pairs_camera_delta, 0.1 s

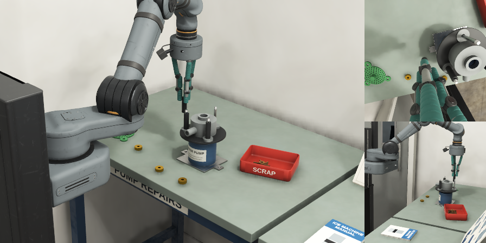R 7 -77 1932, -3 91 42, 97 13 -22, 15. Base. Camera 912, 2 -91 -42

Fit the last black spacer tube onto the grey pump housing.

position x=+46 y=-24 z=-38 rotation rx=-0.5 ry=+0.1 rz=-0.1 grip=-3 | base forward=+0 left=+0 turn_left=+0.0
